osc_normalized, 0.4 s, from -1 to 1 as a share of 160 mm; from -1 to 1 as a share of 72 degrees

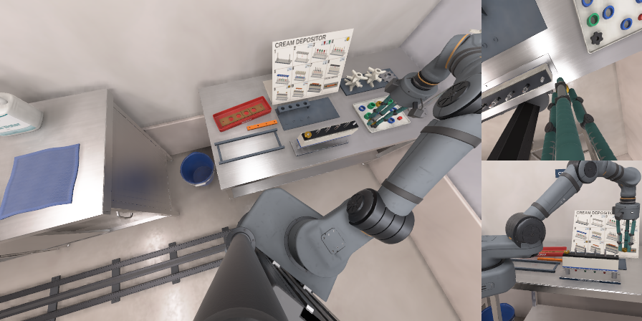R 660 -23 180, 0 0 -100, 94 -35 1, 28. Base. Camera -15 202 766, 29 21 -93, 59 -81 0

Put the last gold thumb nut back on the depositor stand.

[-0.046, 0.169, 0.168, 0.005, 0.006, 0.622, 0.75, 0.000, 0.000, 0.000]
